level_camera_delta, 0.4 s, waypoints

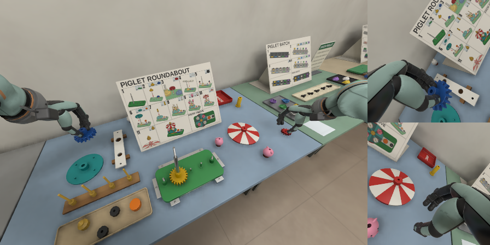R 363 358 356, -11 99 -2, -11 0 99, 33, tips 12 16 105, 20 62 105, 5 62 105. L -291 240 253, 0 100 0, 7 0 -100, 10, tips 13 -26 104, 19 -50 105, 6 -49 105. Base. Head 11 26. Camera 469, -3 67 74, 100 5 0

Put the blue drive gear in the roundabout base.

R500500500500500500501t500500500i500500500m500500500 L537497507499506499490t501492498i499506498m500503499 B500500500
